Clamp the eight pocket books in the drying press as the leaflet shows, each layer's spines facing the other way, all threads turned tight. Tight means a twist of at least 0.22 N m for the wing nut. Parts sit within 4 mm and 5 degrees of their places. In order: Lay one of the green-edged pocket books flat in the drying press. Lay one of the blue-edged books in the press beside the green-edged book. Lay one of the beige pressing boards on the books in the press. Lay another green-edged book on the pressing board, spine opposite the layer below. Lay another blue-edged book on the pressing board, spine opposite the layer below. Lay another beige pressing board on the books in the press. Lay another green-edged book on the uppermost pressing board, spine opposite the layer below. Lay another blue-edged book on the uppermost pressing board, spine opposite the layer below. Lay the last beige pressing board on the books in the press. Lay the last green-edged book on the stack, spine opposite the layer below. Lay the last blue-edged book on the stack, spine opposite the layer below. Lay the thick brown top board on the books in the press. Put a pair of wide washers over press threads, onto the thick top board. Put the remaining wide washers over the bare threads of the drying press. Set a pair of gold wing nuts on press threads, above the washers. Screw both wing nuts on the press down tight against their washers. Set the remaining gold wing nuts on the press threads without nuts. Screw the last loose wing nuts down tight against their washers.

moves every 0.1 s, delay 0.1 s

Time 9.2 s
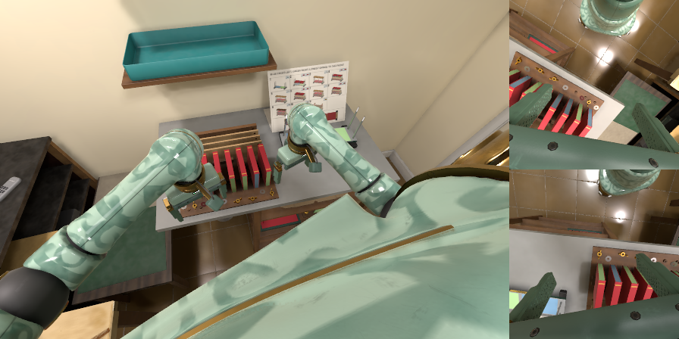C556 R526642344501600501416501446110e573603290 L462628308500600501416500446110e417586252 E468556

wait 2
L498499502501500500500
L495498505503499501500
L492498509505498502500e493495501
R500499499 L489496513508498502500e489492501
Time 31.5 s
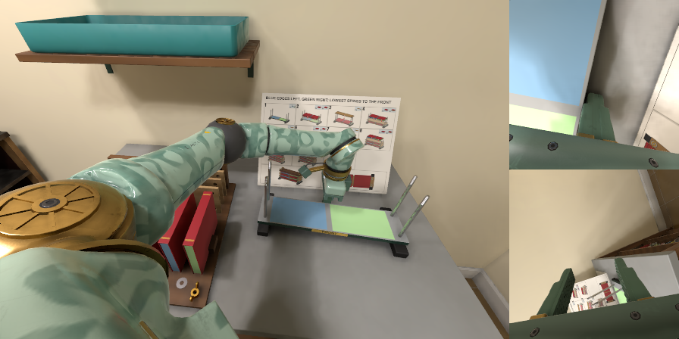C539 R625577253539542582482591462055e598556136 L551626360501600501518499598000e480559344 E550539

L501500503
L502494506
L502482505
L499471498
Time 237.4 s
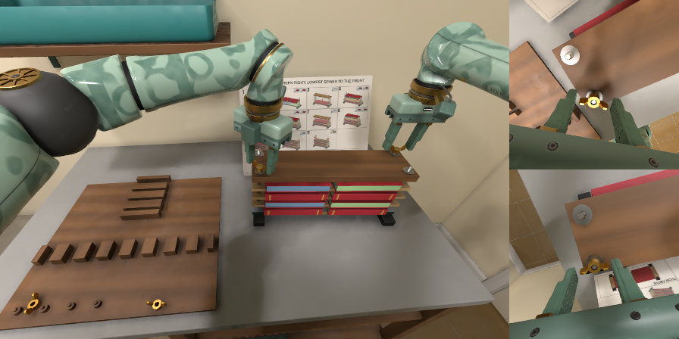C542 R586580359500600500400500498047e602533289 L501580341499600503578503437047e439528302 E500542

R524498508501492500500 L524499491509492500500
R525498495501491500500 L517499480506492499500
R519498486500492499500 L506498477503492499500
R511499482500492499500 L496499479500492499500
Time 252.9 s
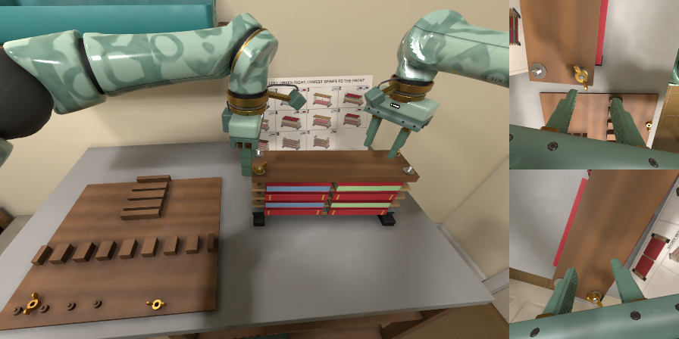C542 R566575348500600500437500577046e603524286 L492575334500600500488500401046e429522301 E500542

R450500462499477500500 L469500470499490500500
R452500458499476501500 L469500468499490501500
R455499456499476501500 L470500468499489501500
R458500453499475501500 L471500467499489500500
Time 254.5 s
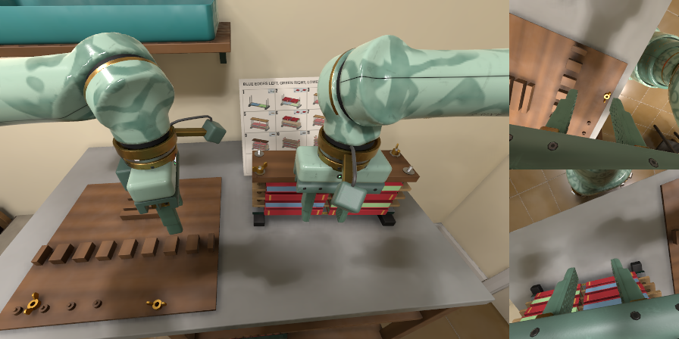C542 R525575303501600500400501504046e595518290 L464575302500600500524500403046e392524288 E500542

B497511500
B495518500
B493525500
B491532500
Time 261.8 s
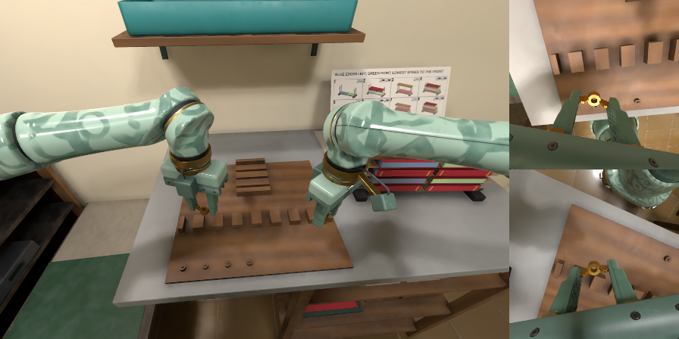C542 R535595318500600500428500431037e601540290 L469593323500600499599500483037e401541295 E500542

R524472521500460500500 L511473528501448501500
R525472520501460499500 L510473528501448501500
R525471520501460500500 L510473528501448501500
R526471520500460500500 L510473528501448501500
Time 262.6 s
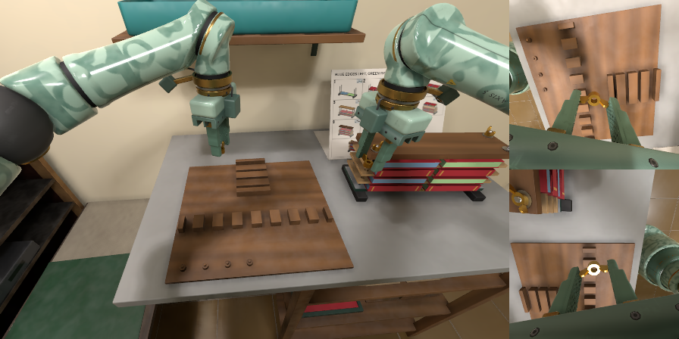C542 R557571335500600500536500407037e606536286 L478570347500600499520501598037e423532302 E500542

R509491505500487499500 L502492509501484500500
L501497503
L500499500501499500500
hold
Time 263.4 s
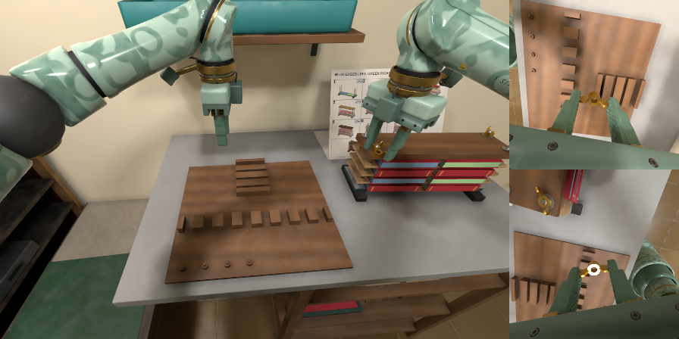C542 R561568337501600500550500414037e606535286 L479567351500600500500500600037e428530302 E500542

B506473500
R503501500500500501500 B509463500
B510456500
B511450499
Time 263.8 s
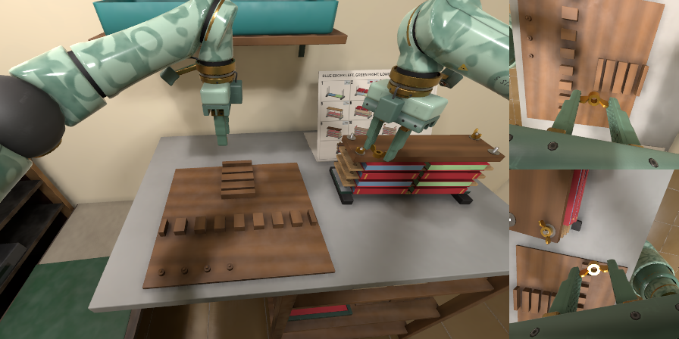C542 R561568337500600500551500414037e604535286 L479567350500600500500500600037e425530302 E500542

B513443499
B515438500
B516434500
B515433499
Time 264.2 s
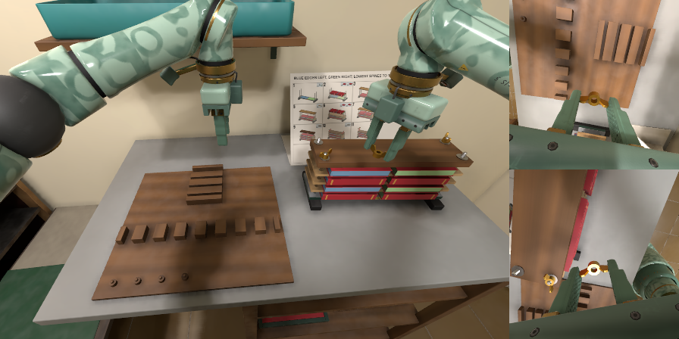C542 R561568337500600500550500414037e606535286 L479567350500600500500500600037e427529302 E500542

R500499499 B515433499
B515434500
B515437500
B514440500
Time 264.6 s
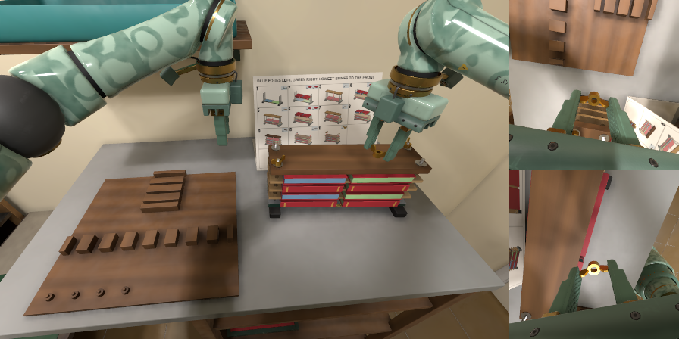C542 R561568337500600500551500414037e606535286 L479567350500600500500500600037e427529302 E500542

B513446500
B511452499
B509459499
B507467500
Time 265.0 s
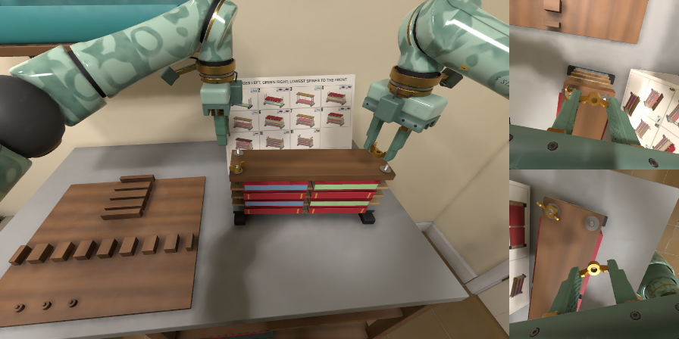C542 R560568337500600500551500414037e603535285 L479567350500600500500500600037e425529301 E500542

B506476500
B504486500
hold
hold
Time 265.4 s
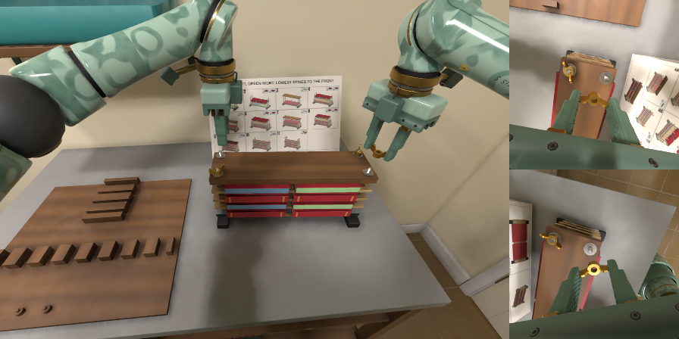C542 R560568337500600500551500414037e605535286 L479567350500600500500500600037e427529302 E500542

hold
hold
hold
hold
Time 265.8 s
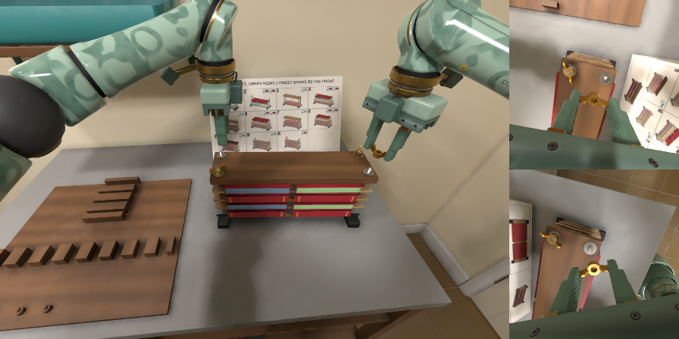C542 R561568337500600500551500414037e606535286 L479567350500600500500500600037e427529302 E500542

hold
R500501500 L499501500
R501505501 L498505502
R501510502 L496510505
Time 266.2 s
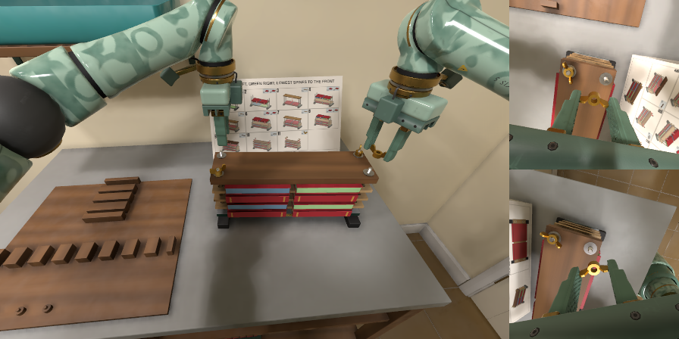C542 R561568337500600500551500414037e606536286 L479568351500600500500500600037e427530302 E500542

R502513502 L494513506
R502514503 L493514507
R502514503 L493513507
R501511502 L495510505
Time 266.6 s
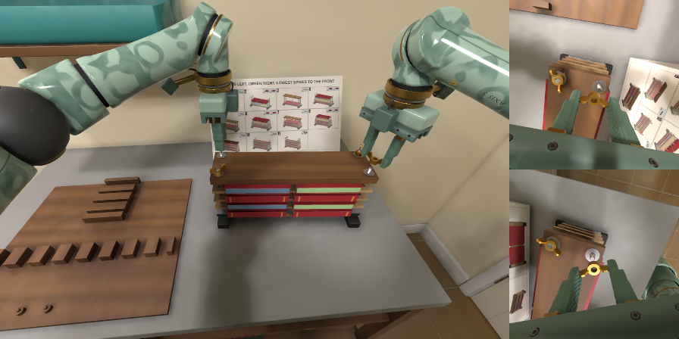C542 R562574339500600500550500414037e606539286 L476574354500600500500500600037e427533302 E500542

R501506501 L497506503
R500502499 L498503501
R500500499
hold
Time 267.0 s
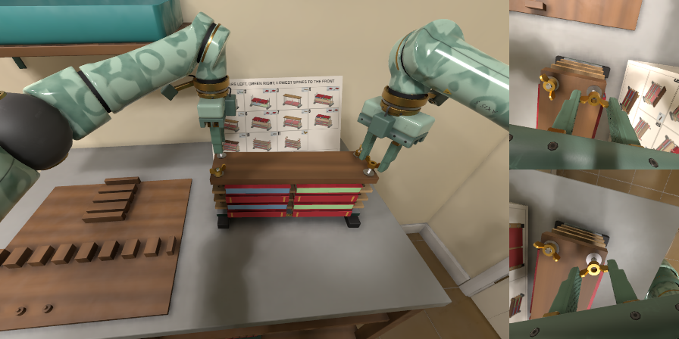C542 R562577339500600500551500414037e606542286 L475576355500600500500500600037e427535302 E500542

hold
L501499499
R501500500
R501501500 L501500499
R501502500 L501502499
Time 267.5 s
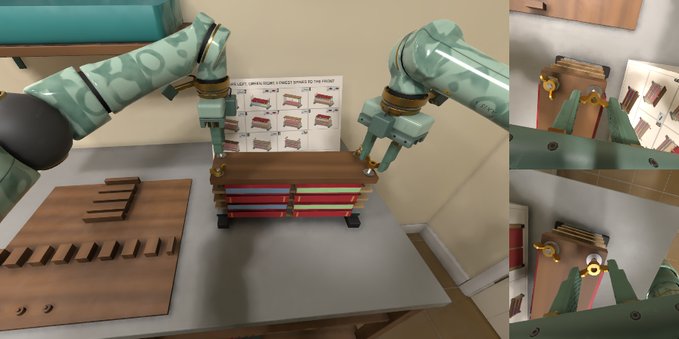C542 R562577339500600500550500414037e606542286 L475576355500600500500500600037e427535302 E500542

R500503499 L500504499
R500504499 L500504500
R500504499 L500503500
R500504499 L500504499
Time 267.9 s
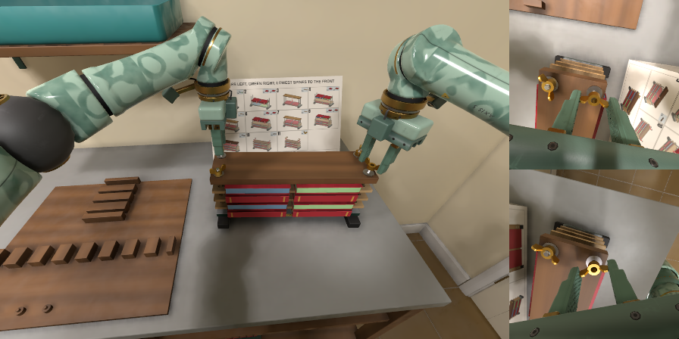C542 R562579339500600500550500414037e606543286 L476578355500600500500500600037e427535303 E500542

L500503499
R500501500
R500500500 L499499499
hold
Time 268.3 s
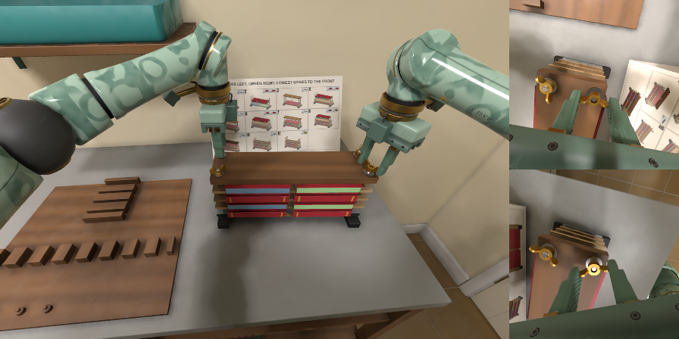C542 R562580339500600500551500414037e606544286 L476579355500600500500500600037e427536302 E500542

hold
R500500499 L500501499
R500502499500504500500 L500502499500504500500
R500502499500522500500 L500501499500522500500
R500501500500541500500 L499501499499541500500
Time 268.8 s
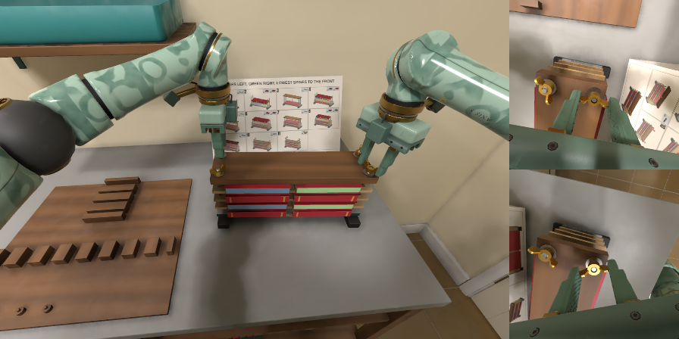C542 R562580339500600500545500411037e606544286 L476580355500600501506499600037e426537303 E500542

R500501500500550500500 L499501500500550500500
R501501499500552500500 L499501500500553500500
R501501499500553500500 L499501500500553500500
R501501499500553499500 L500500500500553500500
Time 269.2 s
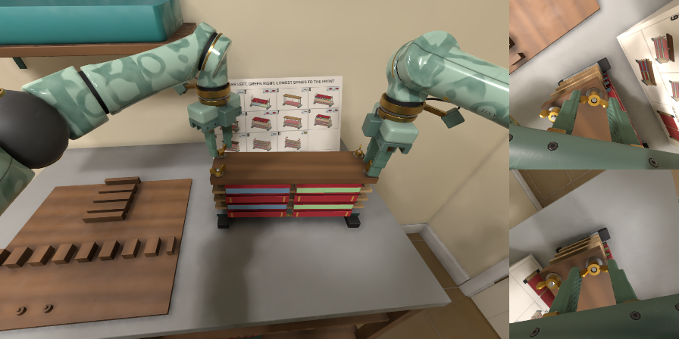C542 R562580340499600500473500404037e607539285 L476580355500600500572499570037e426534302 E500542

R500501499499553499500e500491499 L500500500500553500500
R500501499499550500500 L500500501500550499500
R500501499500531500500 L500500501500531499500
R500501499500512500500 L500500501500512500500
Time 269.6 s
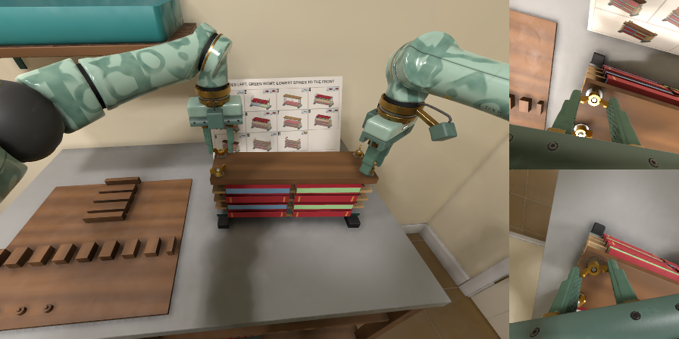C542 R562581340500600501416500446037e608534285 L476580355500600500600500505037e426531302 E500542

hold
hold
R500500500500500500500 L500500500500500500500
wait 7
R500500500500500500510 L500500500500500500510
hold
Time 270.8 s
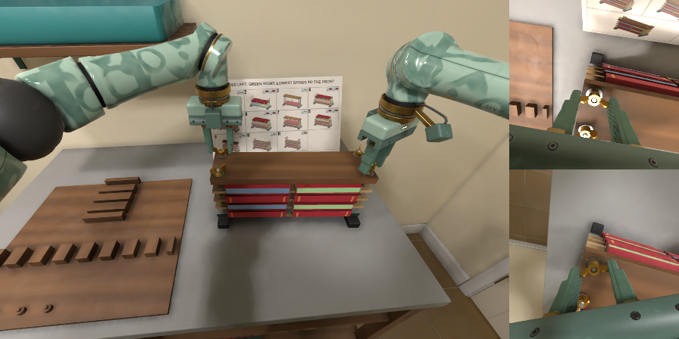C542 R562581340500600501414500450037e608534285 L476580355500600500600500499037e427530302 E500542

hold
hold
hold
R503497490500496500500 L502498508504496500500
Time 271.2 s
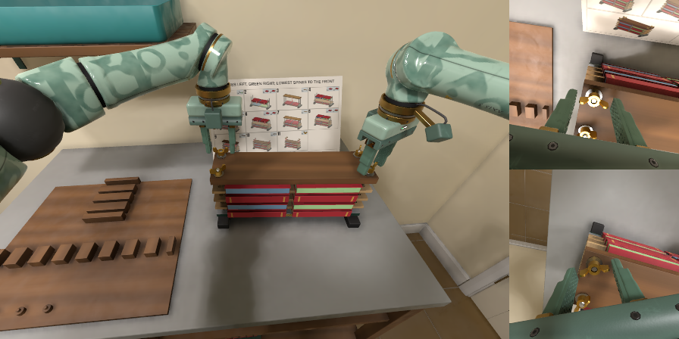C542 R562581340500600501413500450047e608534284 L476580355500600500600500499047e427530302 E500542

R507495476500491500500 L506496522510491500500
R501495471500488500500 L515495522512489500500
R487497476499487500500 L525496511510488500500
R478498488499486500500 L525498498506488499500
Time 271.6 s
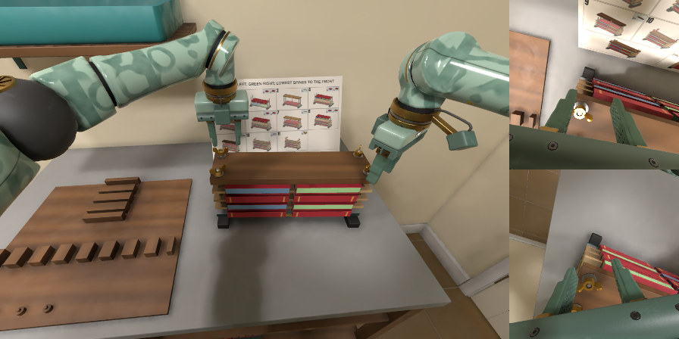C542 R562579331500600501421500439047e612533280 L480579363499599512599499512047e430530303 E500542

R477499500500486500500 L518499489503488498500
R480499507500487500500 L511499483501488498500
R484499512500487500500 L506499479501488498500
R492500516500487500500 L498499479500488498500
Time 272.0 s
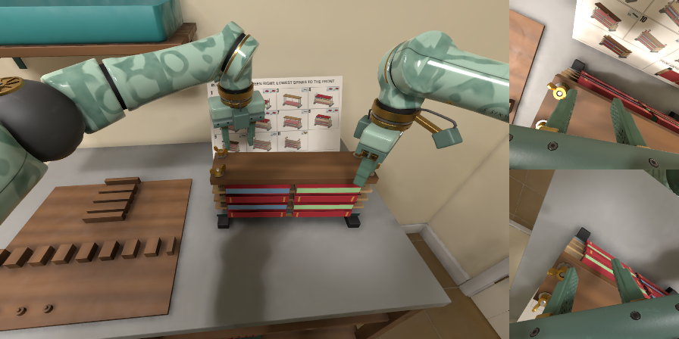C542 R554579332500600500435500424046e608533284 L487578358499599516595496530047e433531302 E500542

R504500519500486500500 L484500484500488498500
R515500515500486500500 L478500495499488498500
R523500506501487500500 L477500506499488498500
R526500497501487500500 L480500515499488499500
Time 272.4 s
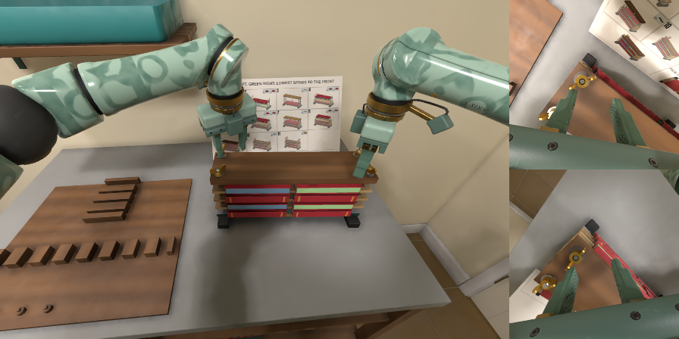C542 R557579338500600499452500412046e605535287 L481578353500599516588493546046e424532302 E500542

R526500491501487500500 L484499521500488499500
R520500484500487500500 L493499524500488499500
R510499478500487500500 L505499523500488498500
R498500478500487500500 L514499516501488498500
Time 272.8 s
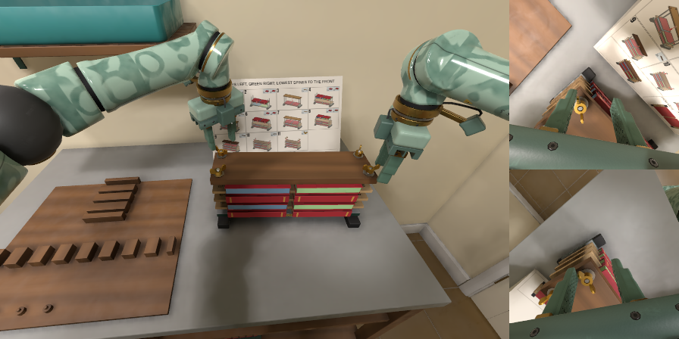C542 R566579333500600501470500405047e612537281 L476578362499599515578492562047e425532302 E500542

R488500483499487500500 L520499505502488498500
R482500491499487500500 L521499495501488499500
R479499497499487500500 L518499489501488498500
R482500506500487500500 L510499483501488498500
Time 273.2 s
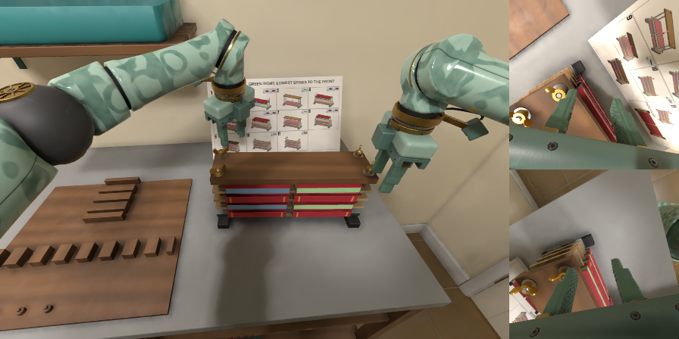C542 R560579328500600500491500400046e612538281 L485578363499599516564489576047e435532303 E500542

R488500516500487500500 L499499479500488498500
R498500520500487500500 L488500482500488498500
R509499520500486501500 L480500489500488498500
R519499515500486500500 L475500497499488498500
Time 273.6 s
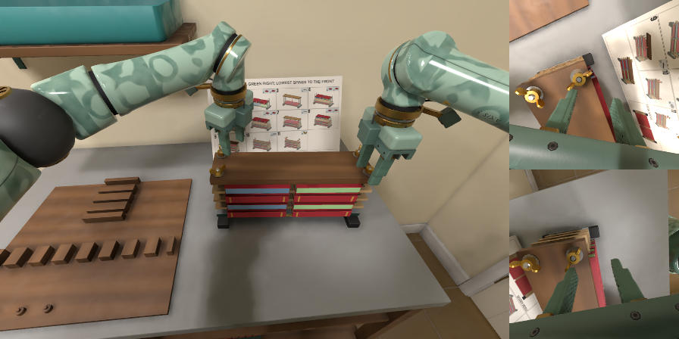C542 R558579334500600500509500400046e608539285 L482578357499599517551486585046e428533302 E500542

R525499509501487500500 L474500505499488498500
R526500500501488500500 L479500514500488499500
R523500491501487500500 L488499521500488499500
R515500483501487499500 L500499522500489498500
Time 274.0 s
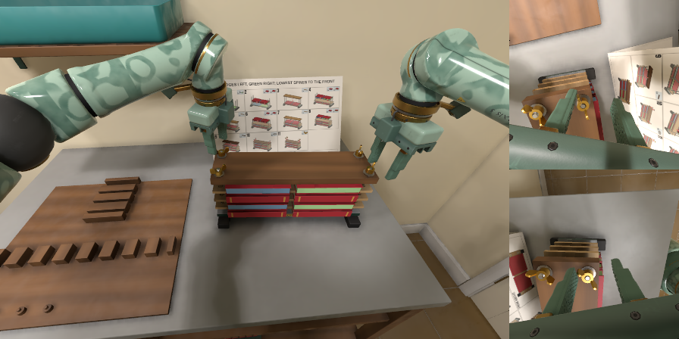C542 R568579337499600500528500404047e610542283 L473578360499599516534486593047e422534302 E500542

R505500479500487499500 L510499518501489498500
R495500481499487500500 L516499511501488499500
R487500485499487500500 L519499503501488499500
R482500493500487500500e493505507 L518499493501488498500
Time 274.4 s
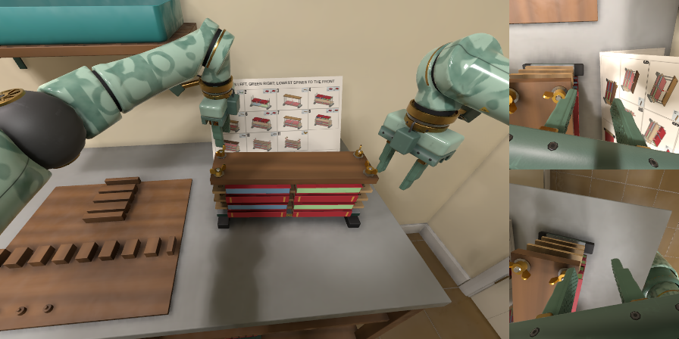C542 R569580330500600500547500412047e615543277 L477578367499599515517485598047e431534303 E500542

R479500502500487500500 L514499484501488498500e496507500
R483500513500487500500 L503500479501488498500
R491499521500487500500 L493501477500488498500
R501499523500487501500 L484500482499488498500
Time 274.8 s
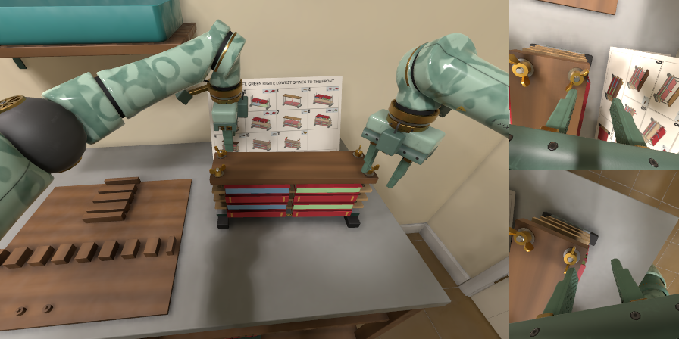C542 R562580332500600500563500422046e611545282 L481578361499599517499483599046e430536303 E500542

R511499521500486501500 L477500489499488498500
R519500516501487500500 L475500499499488498500
R524500510501487499500 L475500507500488498500
R524500499501487499500 L482500515500488498500
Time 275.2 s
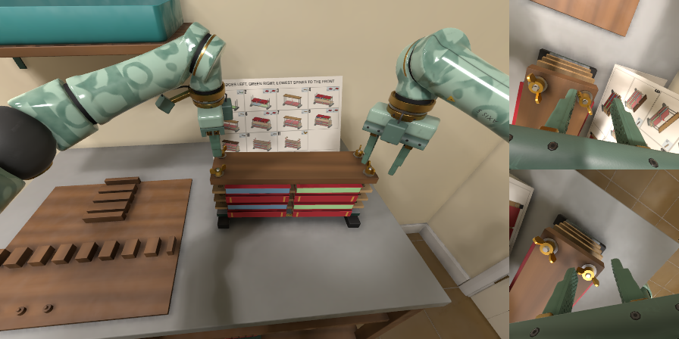C542 R569580341500600500579500439047e608547284 L470578358499599516478484596047e419538301 E500542

R520500489501487500500 L492500521500488499500
R511500483500487500500 L504499519500488499500
R501500481500487500500e511496489 L514499513501488499500
R490499483500487500500 L519499505501488498500
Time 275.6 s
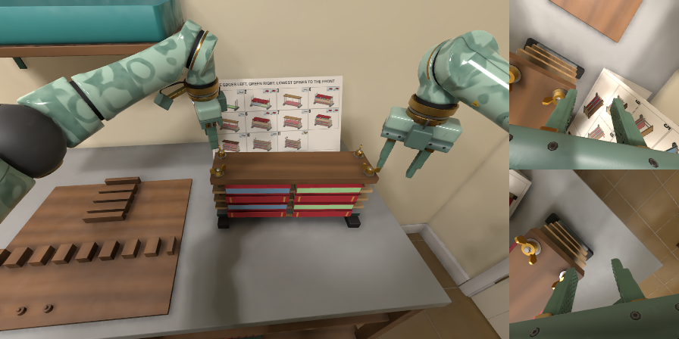C542 R574580336500600500588500453047e612549280 L470578365499599515463486592047e423538302 E500542

R483499486499487500500 L521499498501488498500e516497502
R480500495499487500500 L517500489501488498500e504499501
R479500508500487500500 L510500480501488498500
R484500517500486500500 L499500476500488498500
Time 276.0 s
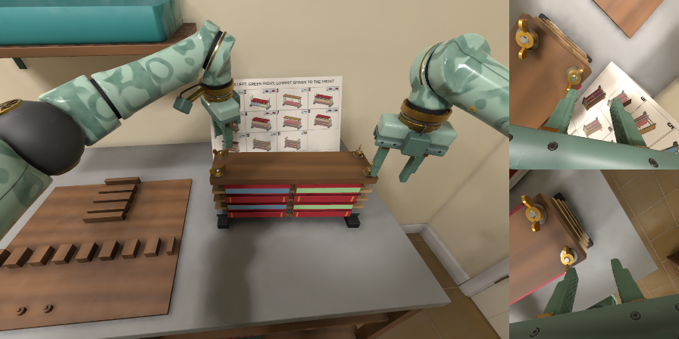C542 R566580334500600500596500473046e610548282 L477579362498599516444486582047e427538303 E500542

R493499523500486500500e484500515 L488501477500488498500
R503499525500487501500e487498512 L480501483499488498500
R509499525501487501500e490500508 L476501488499489498500
R516500516501487500500e497500502 L476500499500489498500
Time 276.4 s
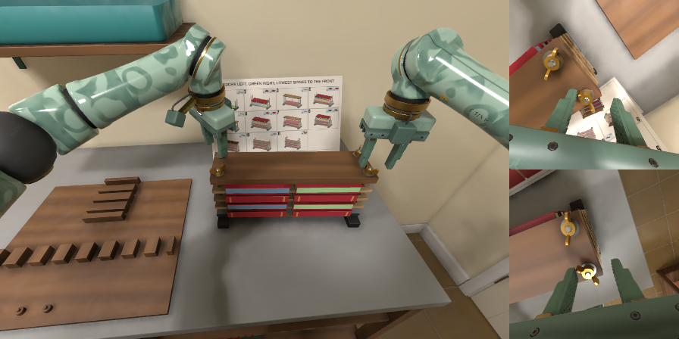C542 R566580342500600499600500491047e605548286 L472579355499599516432487572047e419540301 E500542

R523500505501487500500e506501495 L479500510500488498500
R521500495501487500500 L489500517499488498500
R514500487501487499500 L500500519500488499500
R505500481500487499500 L510500517501488499500
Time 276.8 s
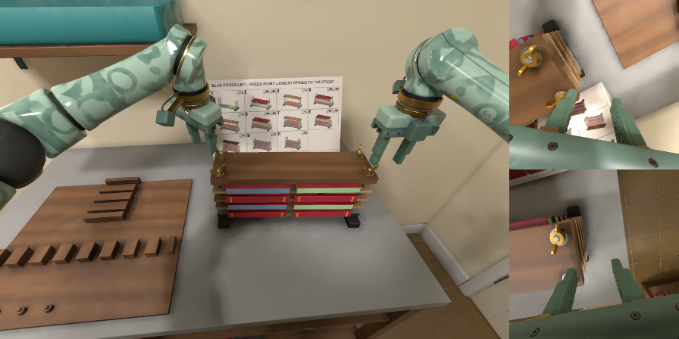C542 R574580343500600501599500514047e608549284 L465579361499599515419491557047e417541301 E500542

R499500478500487500500 L516499514501488499500
R497500483500490500500 L514499508501491499500
R498500492499496500500 L508499502
hold
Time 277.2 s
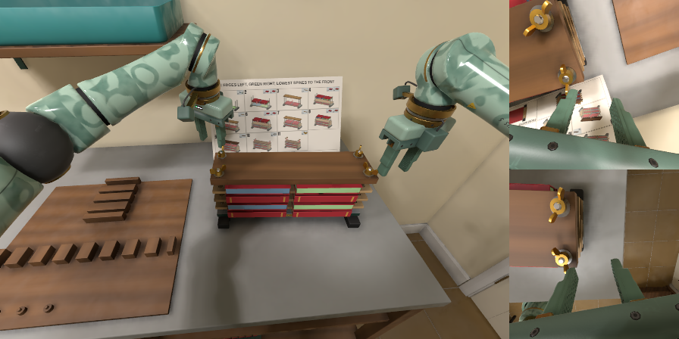C542 R573580337501600501596499527046e611550281 L469579365498599516412491546046e424540302 E500542

R499500498499500501500 L504499500500500499500
hold
hold
R501500499 L503499499
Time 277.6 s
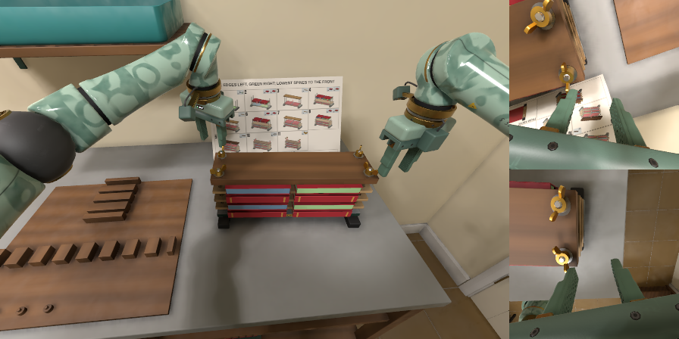C542 R573580337500600501596500527046e612550280 L470579365498599515412491546046e425540302 E500542

R505500497 L500499504
R508499495 L499499507
R498499492 L510499503
R482499489 L521499496500500500500
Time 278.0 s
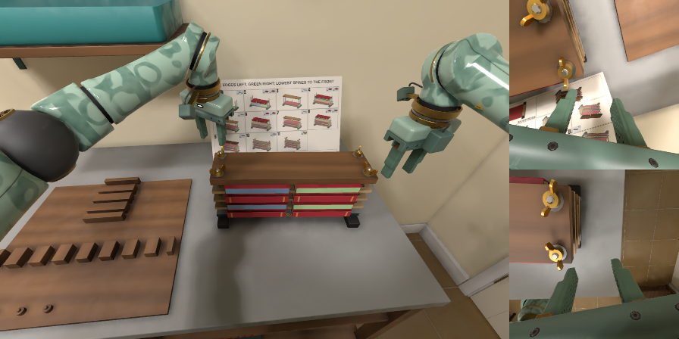C542 R574580335500600500596500527047e613549279 L471579367499599515412492546047e427540303 E500542

R473499493 L522500486496500500500
R472500502 L516501478492500499500
R479504514 L504505475490500499500
R488507521 L494509476490500499500
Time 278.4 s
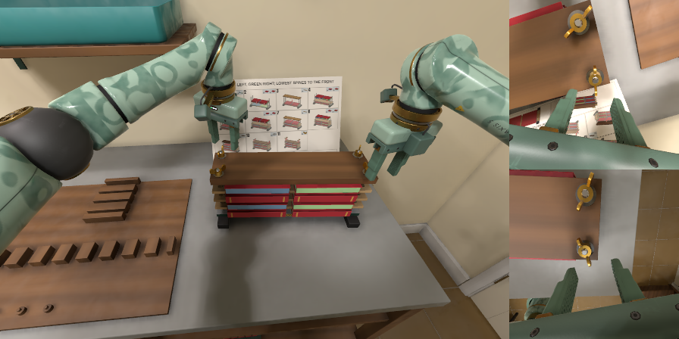C542 R564581335500600500596500527047e610549282 L478580360500600508412496547047e431539303 E500542

R494506515 L493507484
L497502493497500500500
L500499498499500500500
hold
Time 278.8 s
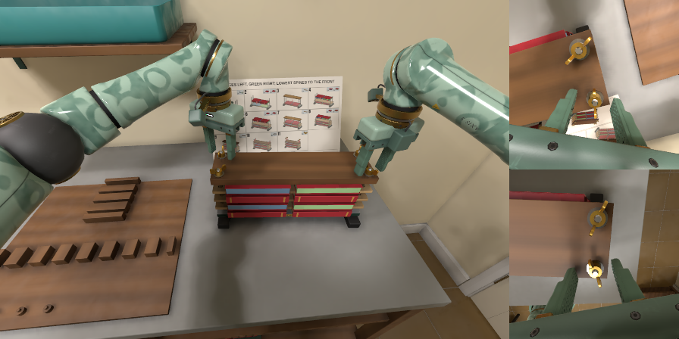C542 R562583340500600500596500527047e605551286 L476582355500600500412500547047e427541303 E500542

L499500500
hold
L499500500
R500499499 L499500500
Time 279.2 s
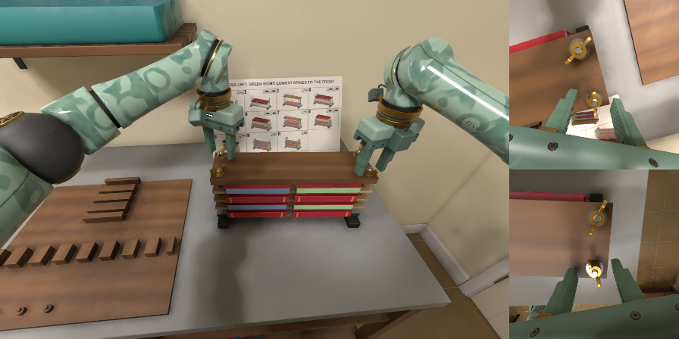C542 R562583340500600500596500527047e605551286 L476582355500600500412500547047e427541303 E500542

hold
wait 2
R500499499500500500492 L500500499500500500492
hold
R500500500500500500492
